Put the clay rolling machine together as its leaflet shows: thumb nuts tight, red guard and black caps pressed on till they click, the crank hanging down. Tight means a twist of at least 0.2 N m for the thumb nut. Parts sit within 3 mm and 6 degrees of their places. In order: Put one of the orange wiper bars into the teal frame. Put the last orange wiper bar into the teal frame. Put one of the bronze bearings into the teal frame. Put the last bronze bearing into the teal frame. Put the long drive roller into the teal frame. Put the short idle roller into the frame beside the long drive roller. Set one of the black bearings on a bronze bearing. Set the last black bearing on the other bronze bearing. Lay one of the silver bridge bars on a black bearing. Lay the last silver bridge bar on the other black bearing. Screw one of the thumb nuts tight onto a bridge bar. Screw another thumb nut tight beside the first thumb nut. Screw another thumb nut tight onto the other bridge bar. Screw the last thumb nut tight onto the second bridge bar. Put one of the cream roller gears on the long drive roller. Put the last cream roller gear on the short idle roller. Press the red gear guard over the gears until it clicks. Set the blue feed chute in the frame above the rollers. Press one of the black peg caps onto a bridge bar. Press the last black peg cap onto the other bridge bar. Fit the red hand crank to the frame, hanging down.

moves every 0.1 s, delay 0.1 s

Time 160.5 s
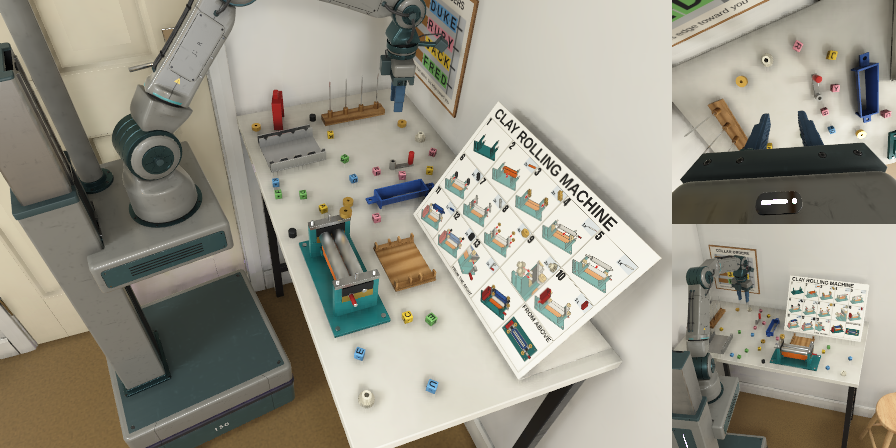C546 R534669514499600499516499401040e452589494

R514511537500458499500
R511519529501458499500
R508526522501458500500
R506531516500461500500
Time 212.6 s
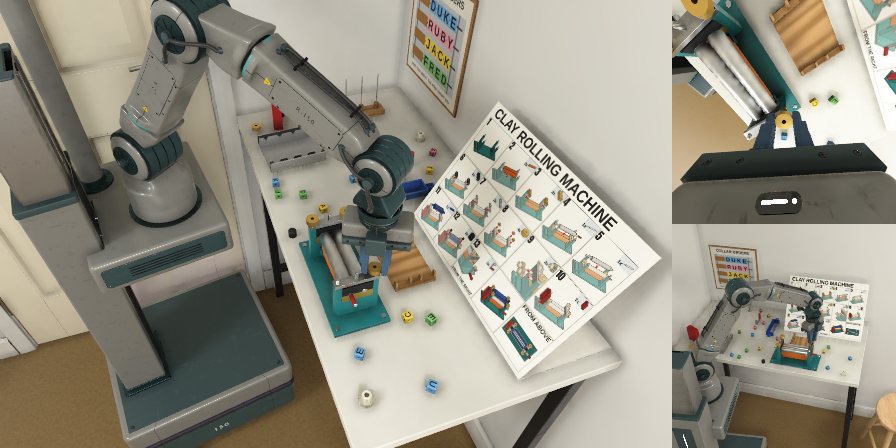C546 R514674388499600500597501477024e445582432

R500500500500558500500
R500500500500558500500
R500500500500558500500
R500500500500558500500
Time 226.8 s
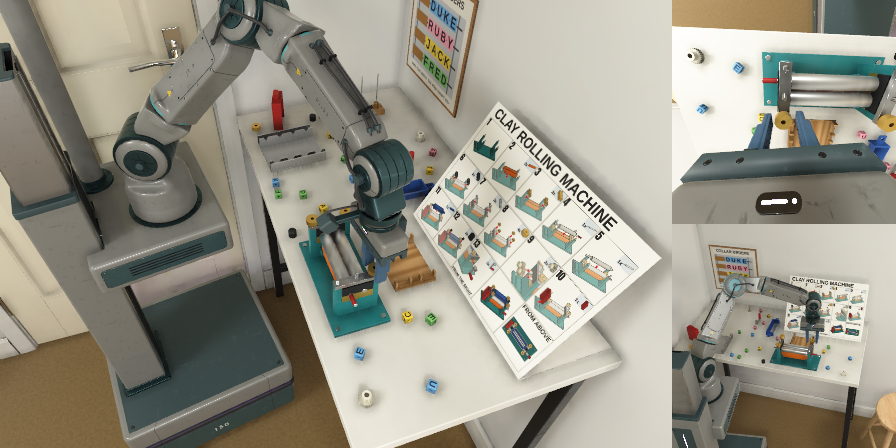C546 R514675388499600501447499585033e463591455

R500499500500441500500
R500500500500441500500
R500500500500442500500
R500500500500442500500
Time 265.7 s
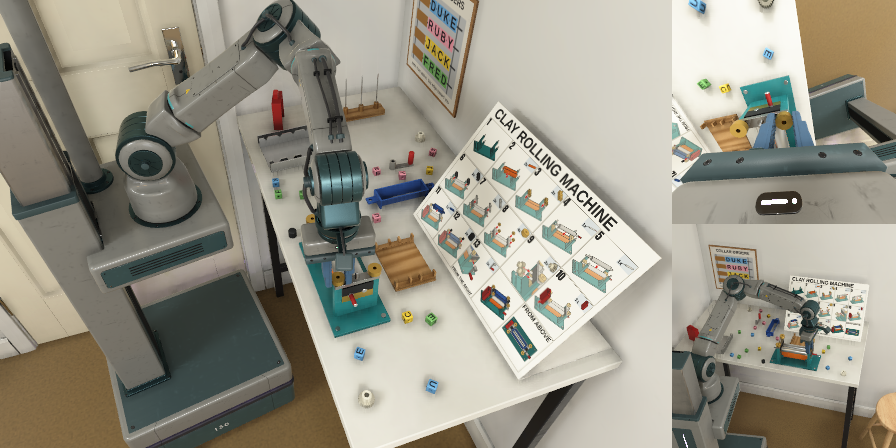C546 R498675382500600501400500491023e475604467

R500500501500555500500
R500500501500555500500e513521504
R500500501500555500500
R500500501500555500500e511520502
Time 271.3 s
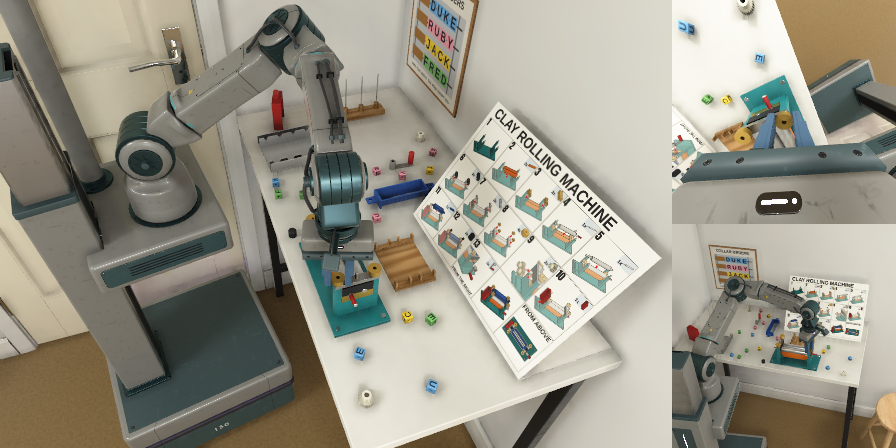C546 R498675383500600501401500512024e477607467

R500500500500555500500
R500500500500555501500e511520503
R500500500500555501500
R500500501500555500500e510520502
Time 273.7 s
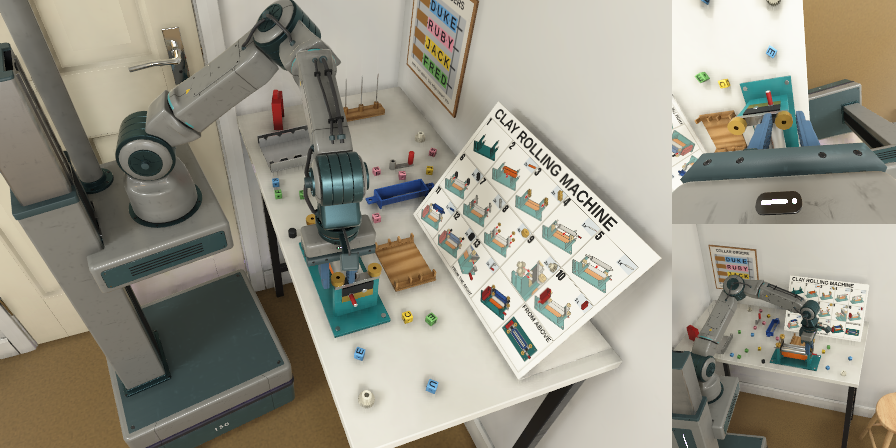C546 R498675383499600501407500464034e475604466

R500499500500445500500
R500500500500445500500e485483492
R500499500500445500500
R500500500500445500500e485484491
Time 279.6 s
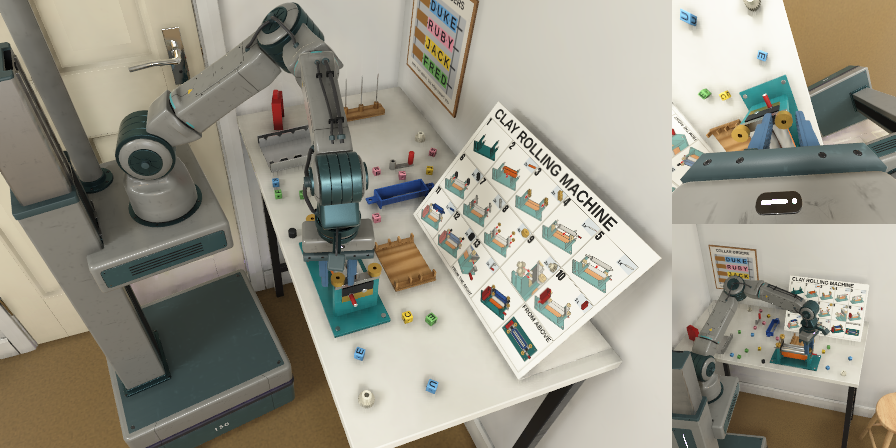C546 R498675383500600501401500484033e477606467

R500499500500445500500
R500499500500445500500e486482491
R500499500500445500500
R500500500500445500500e485484490
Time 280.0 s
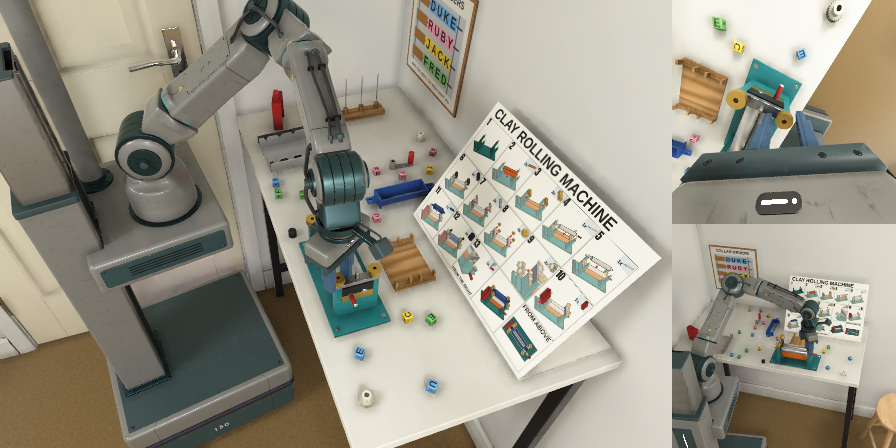C546 R498675383499600501445500417033e471598464

R500500500500445500500
R500500500500446500500
R500499500500446500500e485486489
R500500500500447500500
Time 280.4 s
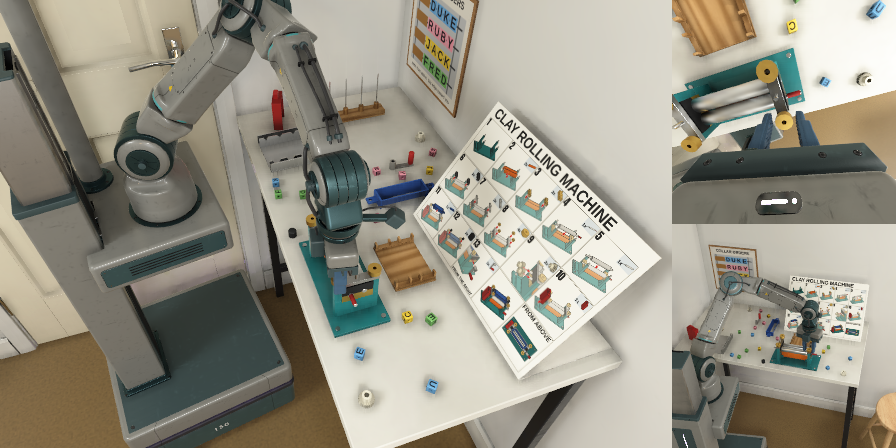C546 R498675383499600501523501403033e464590459

R500500500500454500500
R499499500500465499467e490493493
R500499500500480499500
R501500501500493500500
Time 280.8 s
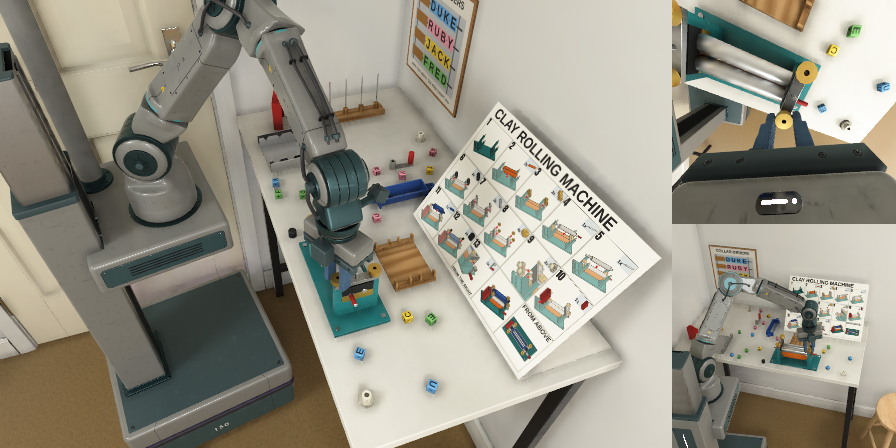C546 R497675382499600500575501434024e458586455

hold
R501500501500502500500
R501500501500514500500
R500500500500527500500
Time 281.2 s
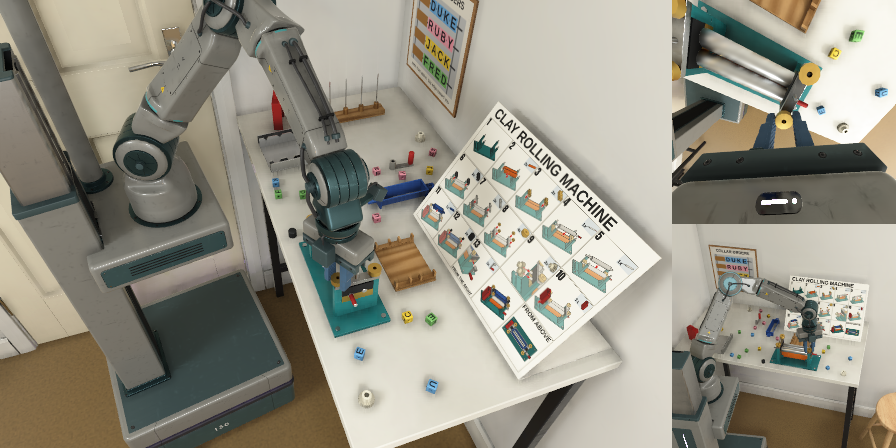C546 R497675382499600500574501433024e458586455

R500500500500537500500
R500500500500544500500e514511510
R501500500500546500500
R501500500500545501500
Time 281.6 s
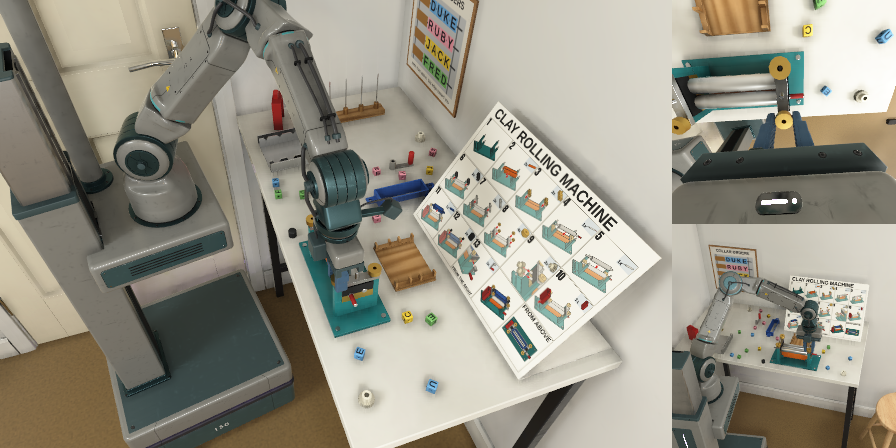C546 R497675383499600500526501403024e462589458

R501500500500538500500e513512509
R501500500500530500500
R501500500500517500500
hold
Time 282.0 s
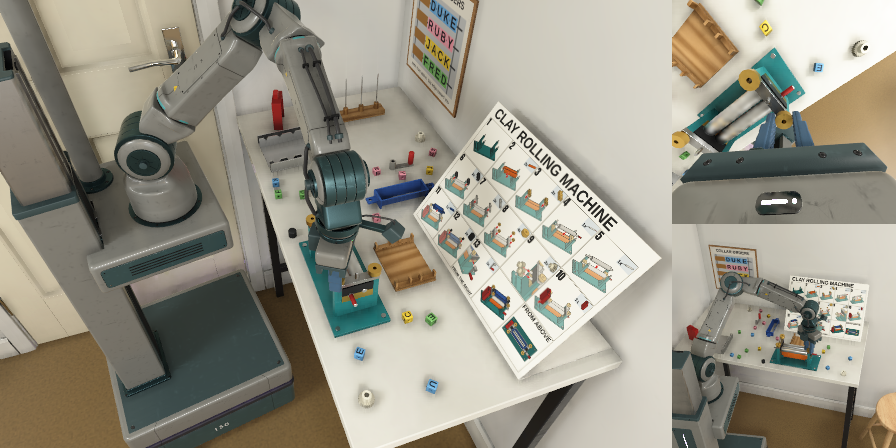C546 R497675383499600501475500403024e467594462

hold
R501500500500512500500
R501500500500525500500
R501500500500533500500e510512506
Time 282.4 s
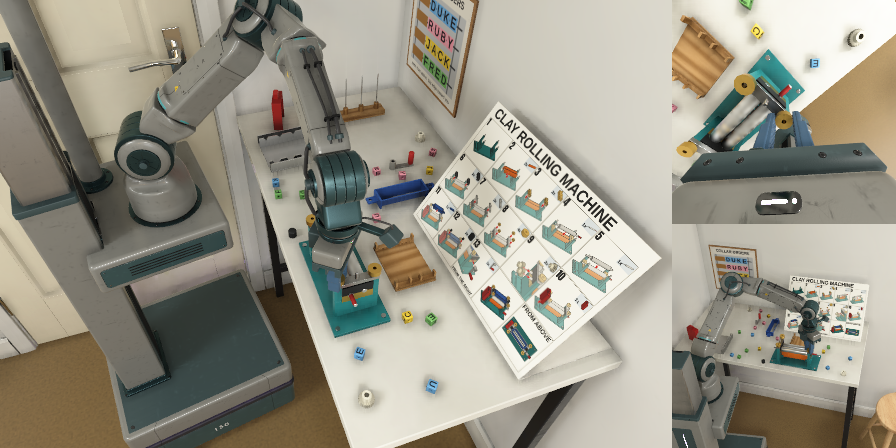C546 R498675383499600501461500408024e468595462

R501500500500538500500
R500500500500541500500e512515507
R500500500500541500500
R500500500500541500500
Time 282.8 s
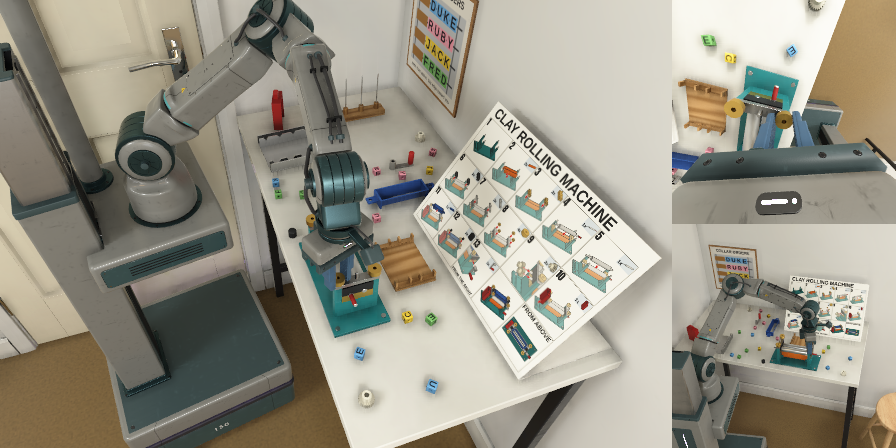C546 R498675383499600501418500443024e472600465

R500500500500541500500e512516506
R500500500500541500500
R500500500500541500500
R500500500500542500500e510516504
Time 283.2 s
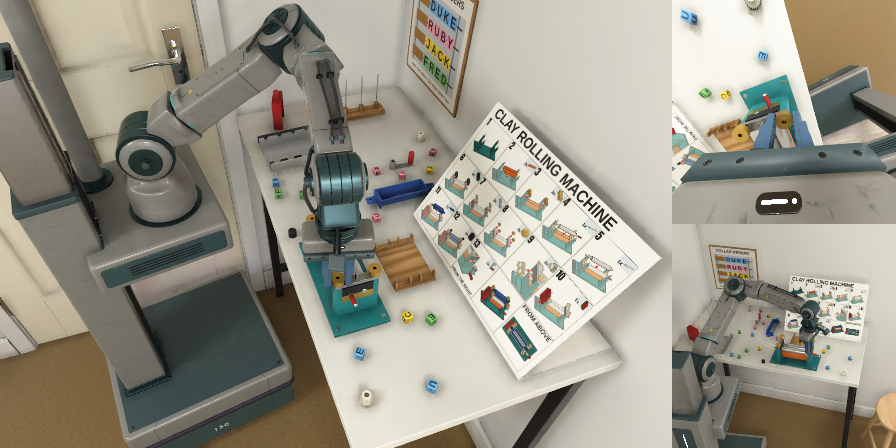C546 R498675383500600501400500501024e477606467

R500500500500542500500
R500500500500541501500
R500500500500541501500e509516503
R500500500500541500500
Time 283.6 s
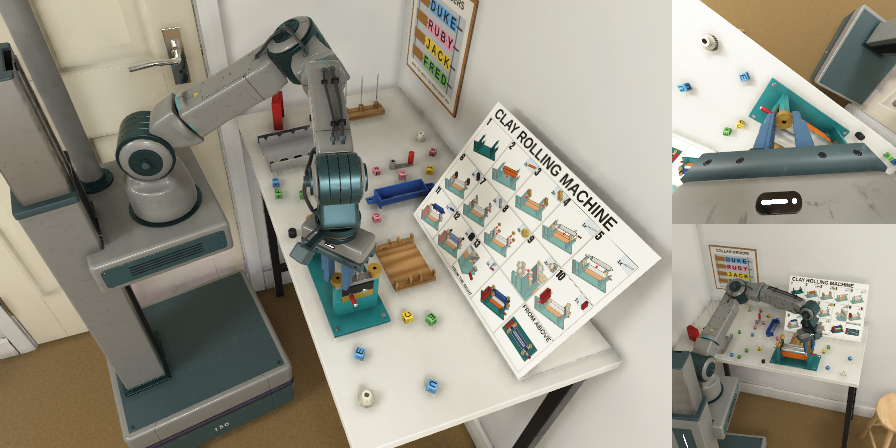C546 R498675383500600501419499559024e481612469

R500500500500540500500e508515502
R500500500500498500500
hold
hold
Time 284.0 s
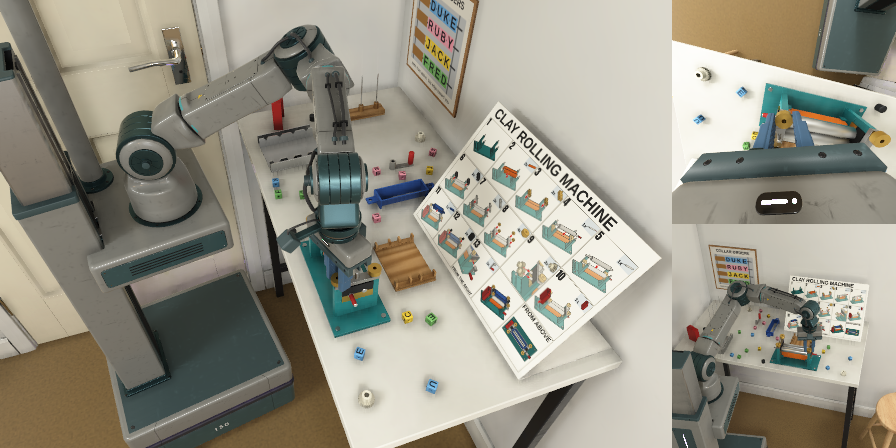C546 R498675383500600501434499575024e483616469

hold
hold
R499500499500504500500
R498500499499509500500
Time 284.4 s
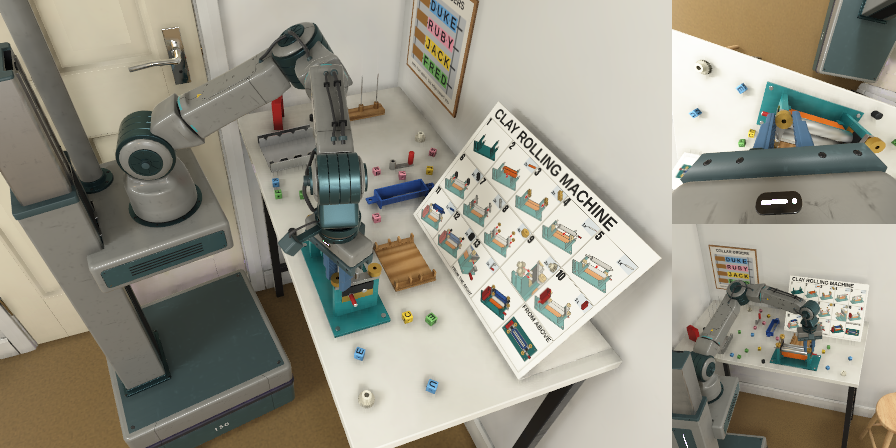C546 R498675383500600501434500575023e482615469

R498500499499513500500
R499500499500514500500
R499500499500512500500e504508500
R499500499500509501500
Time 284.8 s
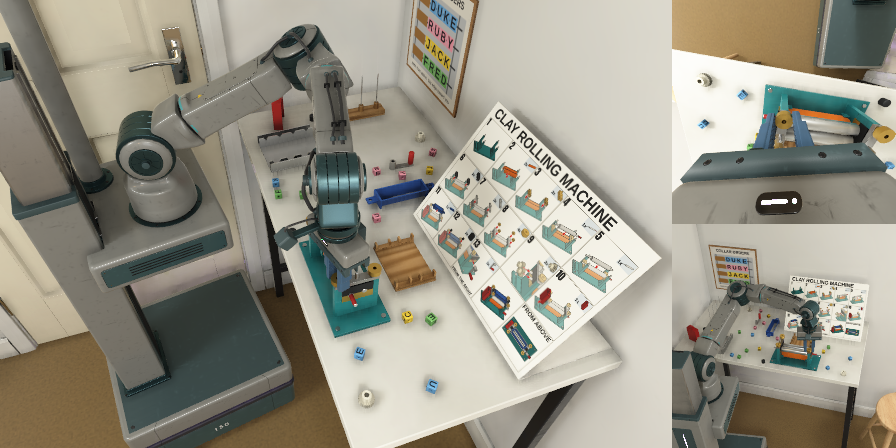C546 R498675383501600501447500585024e483616469

R499500500500507501500
R500500500500506500500
R500500500500506500500
R500500500500506500500
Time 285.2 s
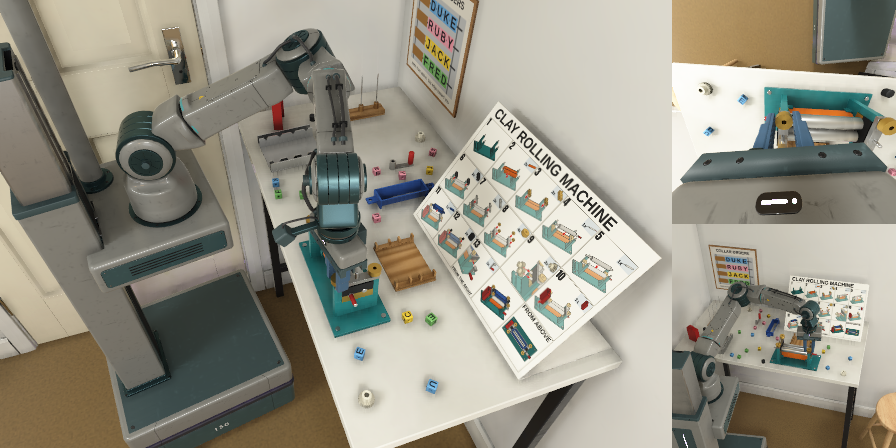C546 R498675383500600500455500589024e484618469

R500500499500505500500
R500500499500505500500
R500500499499506500500
R500500500499506500500
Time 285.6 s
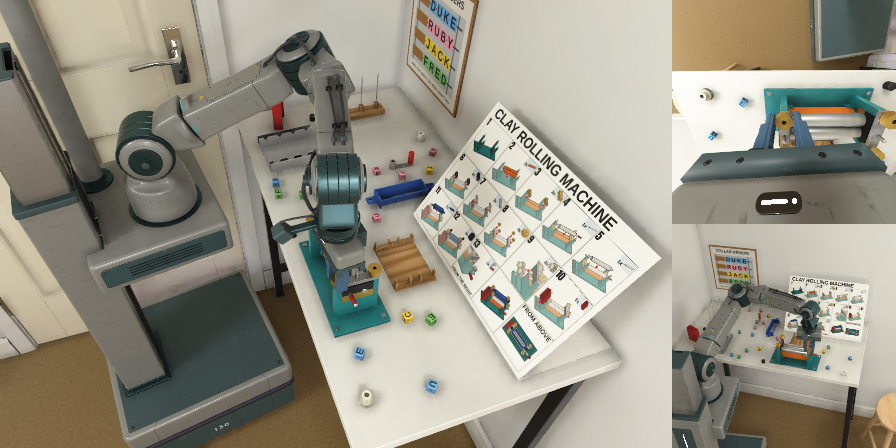C546 R497675383500600501461499592024e484619469

R500500500500506500500
R500500500500506500500
R500500500500510500500
R501500500500513500500
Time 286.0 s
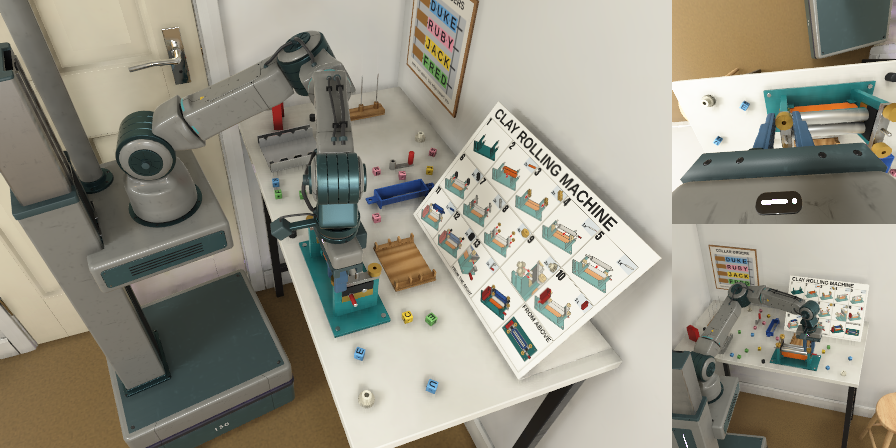C546 R497675383500600500469500595024e484619470

R500500499500515500500e503507500
R500500499500515500500
R500500499500515500500
R500500499500515500500
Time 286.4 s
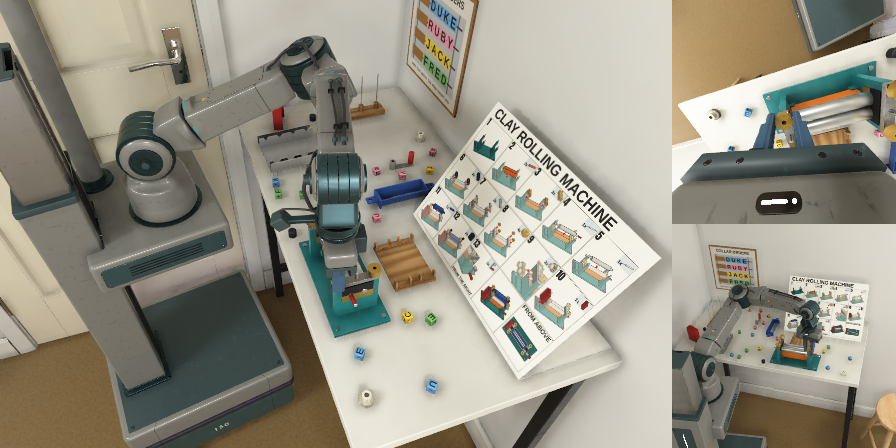C546 R498675383500600500490500600024e485621469

R500500499499512500500
R500500499499508500500
R500500499500506500500
R500500499500506499500e502505500
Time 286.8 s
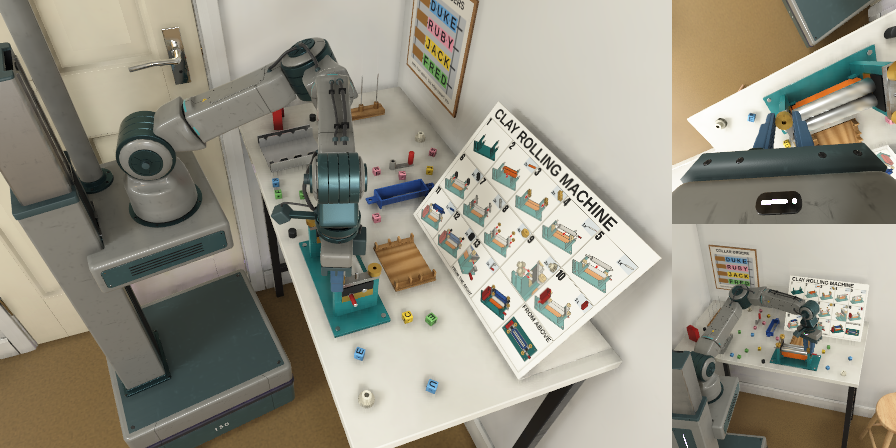C546 R498675383499600500504500600024e486623470

R500500499500506499500
R500500499500506500500
R500500499500506500500
R500500499499506500500
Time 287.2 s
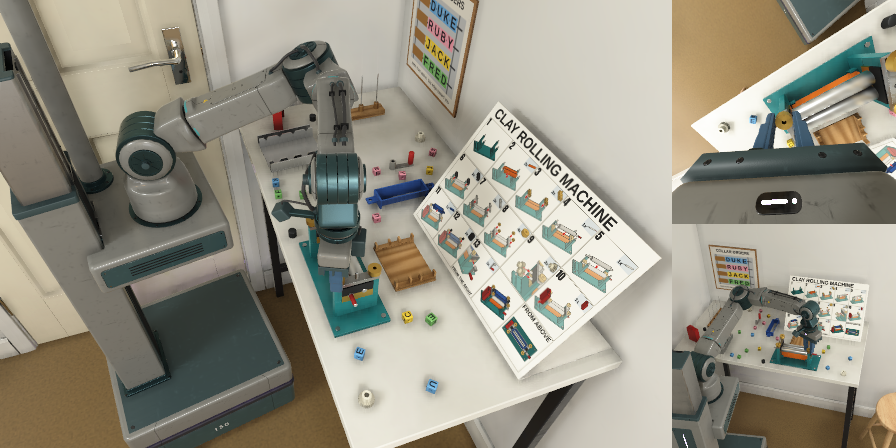C546 R498675383500600501512499599024e486624469

R500500499499506500500
R500500499500505500500
R500500499500505500500
R499500499500506500500
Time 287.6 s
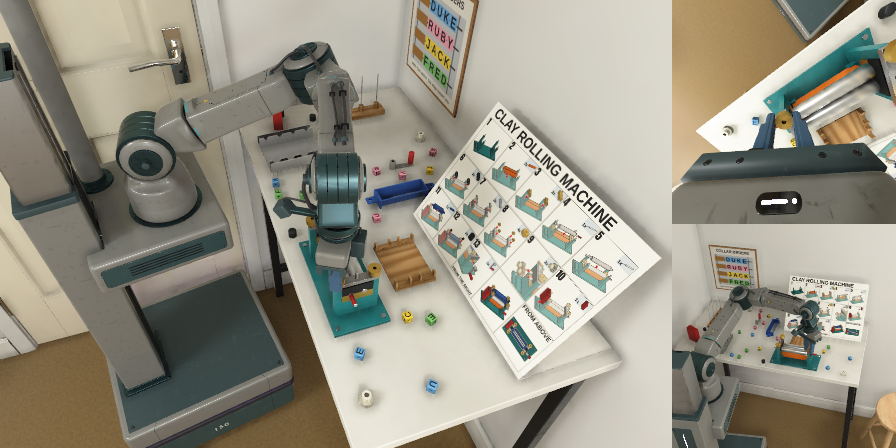C546 R498675383500600500520500598024e487624470

R499500499500510500500
R500500499500513500500
R500500499500513501500
R500500499500510501500e503507500
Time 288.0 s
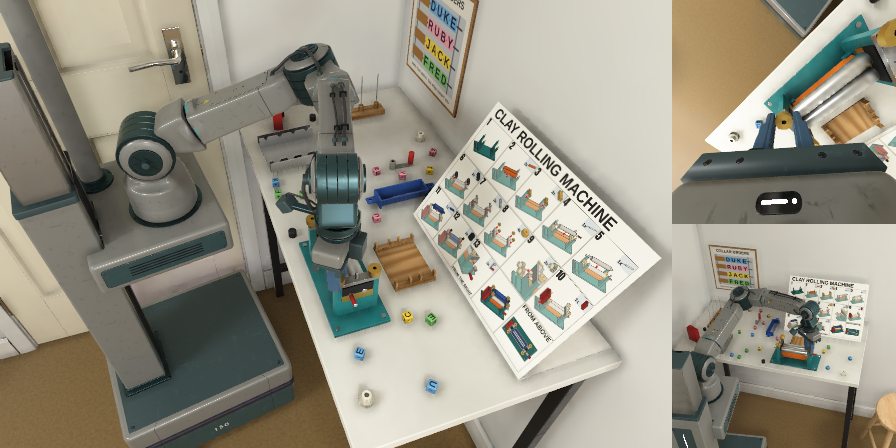C546 R498675383500600500534500594024e487625469

R499500499499506500500
hold
hold
R499500499500500500514
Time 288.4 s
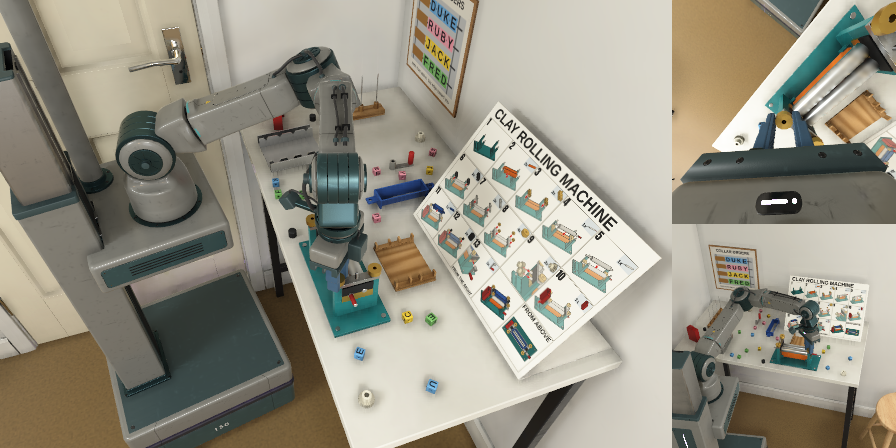C546 R498675383500600500541500591023e488627470

R499500499500500500510
hold
hold
R500499500
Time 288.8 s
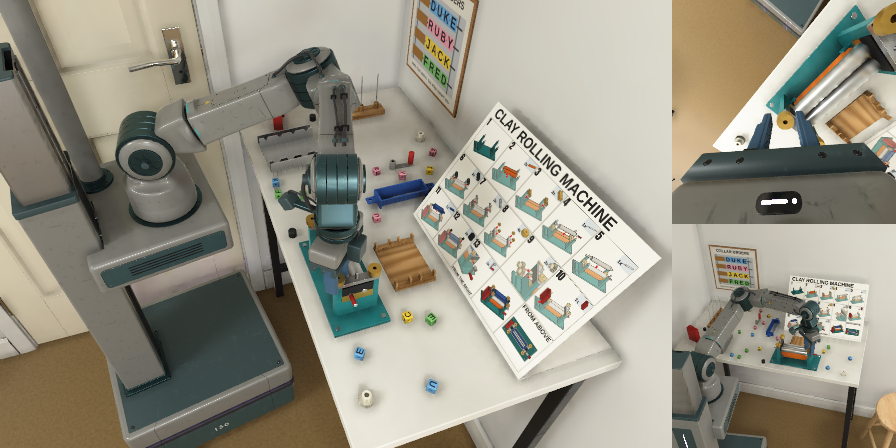C546 R497675382500600500541500591033e488627469

R500493500
R501487501
R500486501
R500490500
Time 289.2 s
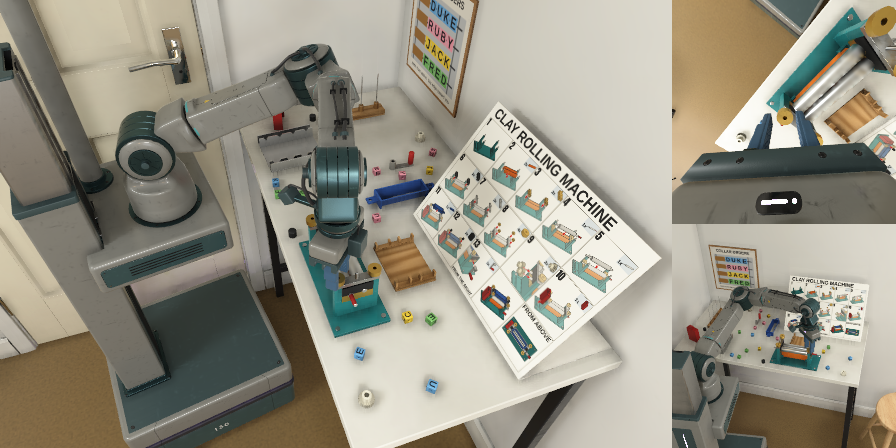C546 R498671383500600500541500591033e487625469

R500494500
R500498500
hold
hold
R500501500500492500500
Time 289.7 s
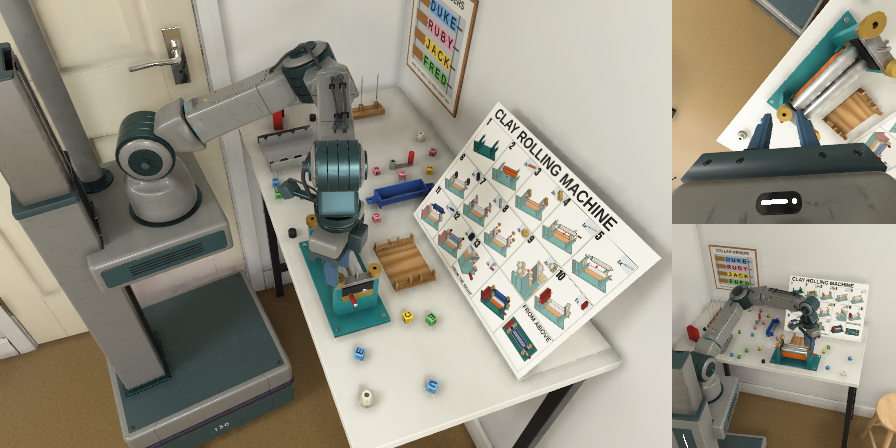C546 R498669383500600500541500591033e486623469

R500502500500482500500e499497500
R500503500500472500500
R500504500500464500500
R500504500500460500500e495490500
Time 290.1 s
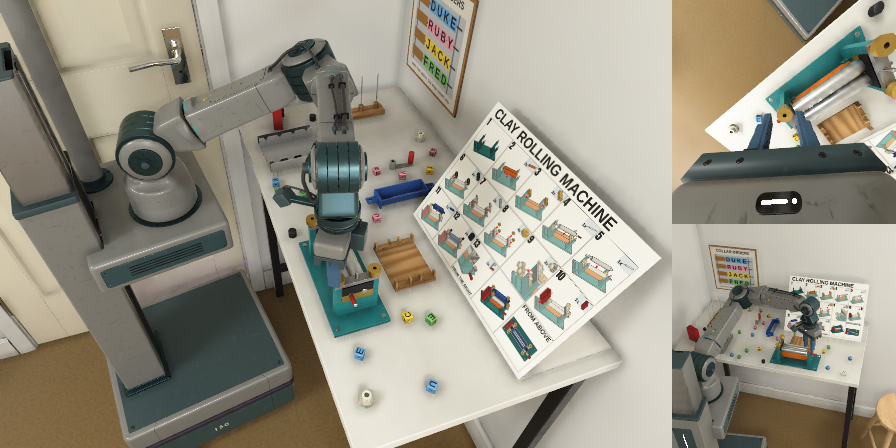C546 R498670383500600500517500598033e486622469

R500504500500461500500e495491500
R500505500500467500500e496492501
R499506501500475500500e497494501
R500508501500483500500
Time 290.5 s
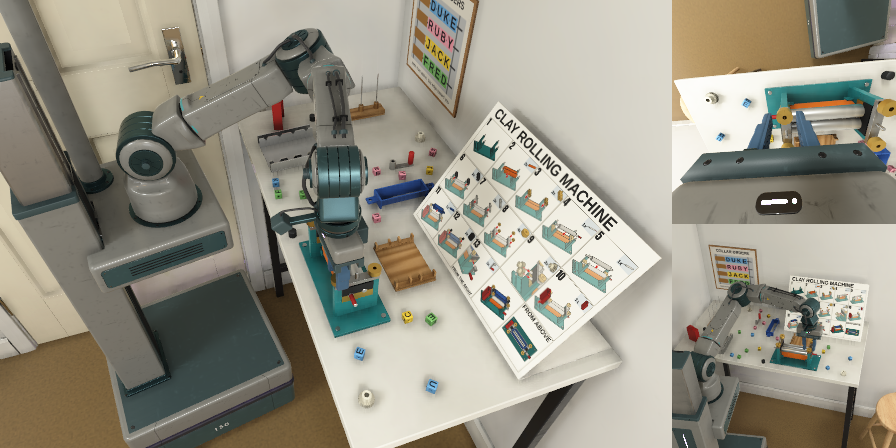C546 R498672382500600500463500593033e483618469

R501508500500489500467
hold
R500502500500499500500
hold
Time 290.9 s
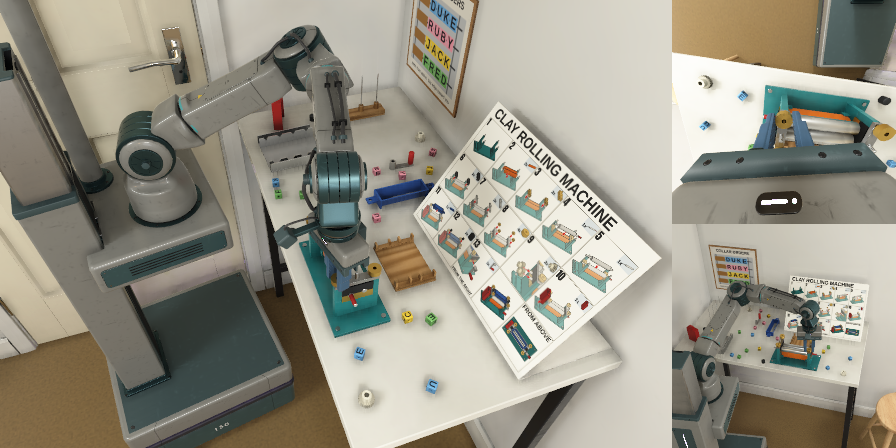C546 R498674383500600500447500585024e483617469

hold
R500502500500500500500
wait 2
R500502500500503500500
R500502500500507500500
R500502500500511500500
R500502500500513500500
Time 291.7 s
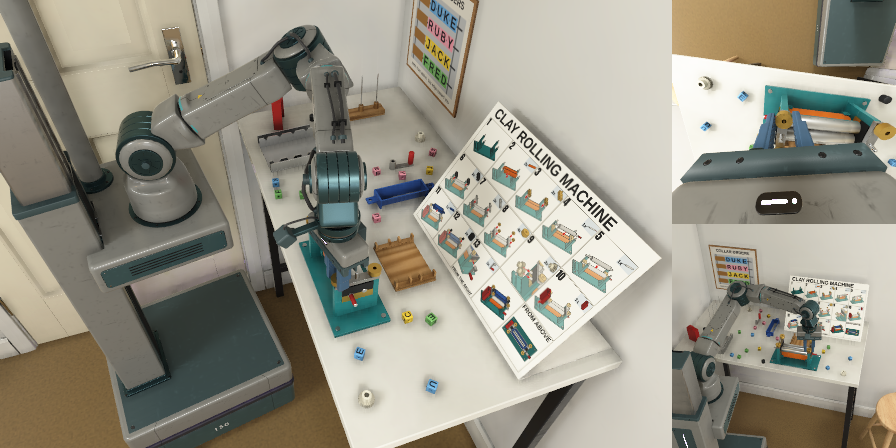C546 R498674383500600500449500586024e483617469

R500502500500511500500
R500502500500508500500
R500502500500506500500
R500502500500506500500e503506500
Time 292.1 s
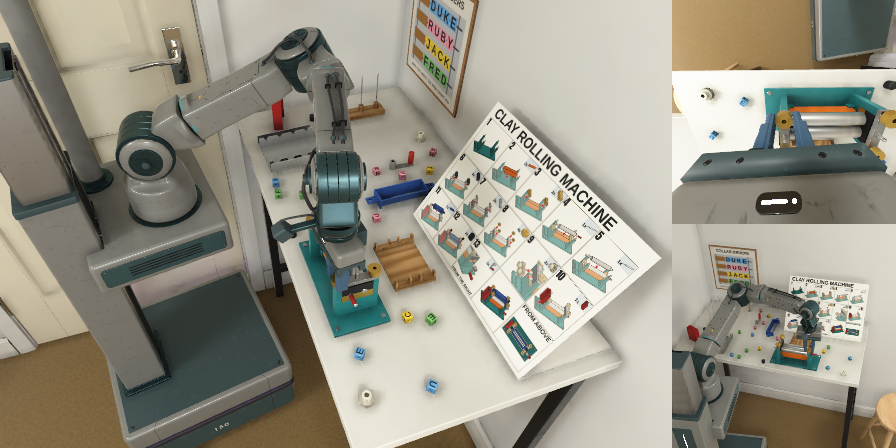C546 R498675383500600500461500592024e483618470

R500502500500506500500
R500502500500506500500
R500501500500509500500
R500501500500512501500
